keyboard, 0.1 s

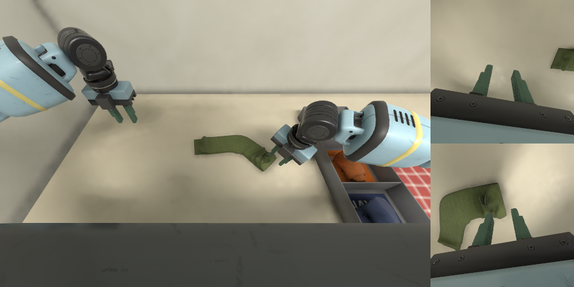R 215 467 280, -12 99 12, 66 17 -73, 33. L -287 364 366, 0 100 1, 100 0 1, 36. Base. Head 0 54. Camera 1347, 0 81 59, 100 0 0

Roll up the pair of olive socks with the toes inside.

R> a2 f4 w4 i1 j1
